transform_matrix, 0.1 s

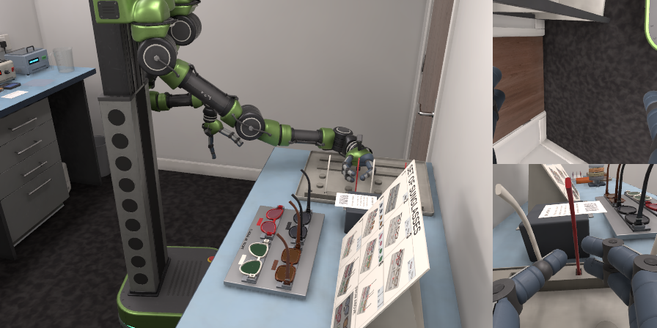R 714 -333 974, -19 -97 -12, -98 19 1, 14, tips 0 -16 146, 12 15 147, -12 15 147. L 234 193 821, 51 -16 -84, -82 20 -53, 126, tips 0 75 145, 12 -74 147, -12 -74 147. Base. Camera 461 -1623 1652, -7 89 -44, 100 7 -2
right matrix: -0.014 -0.982 -0.191 0.714 -0.115 0.191 -0.975 -0.333 0.993 0.008 -0.116 0.974; gripper: 0.014; thumb: 0.000 -0.016 0.146; index: 0.012 0.015 0.147; middle: -0.012 0.015 0.147
left matrix: -0.255 -0.822 0.510 0.234 -0.966 0.198 -0.165 0.193 0.034 -0.535 -0.844 0.821; gripper: 0.126; thumb: 0.000 0.075 0.145; index: 0.012 -0.074 0.147; middle: -0.012 -0.074 0.147
base: 0.000 0.000 0.000

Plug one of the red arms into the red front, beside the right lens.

right matrix: -0.014 -0.984 -0.177 0.709 -0.080 0.177 -0.981 -0.353 0.997 0.000 -0.081 0.972; middle: -0.012 0.016 0.147
left matrix: -0.255 -0.822 0.510 0.234 -0.966 0.198 -0.164 0.193 0.034 -0.534 -0.844 0.821
